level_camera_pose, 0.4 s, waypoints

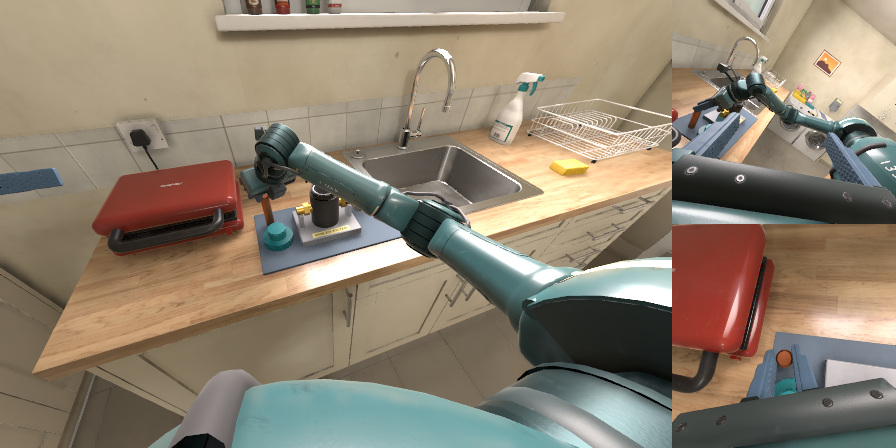R -180 352 494, -38 81 45, 77 1 64, 21. L -307 126 192, 88 7 47, 46 -37 -81, 110. Camera 462, 0 67 74, 100 0 0
R455588374462581545577501564021 L423532298588507547546463419110

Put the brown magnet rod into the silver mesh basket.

R457560374463580547579501561013
